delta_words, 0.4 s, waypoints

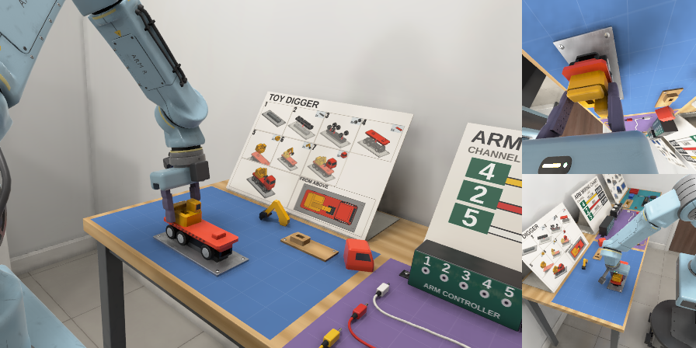R -112 307 714, 17 98 -14, 66 0 75, 51. Camera 372, 2 30 95, 100 -7 0

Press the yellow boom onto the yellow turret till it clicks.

R left 2 up 41 away 7 tipaway 1
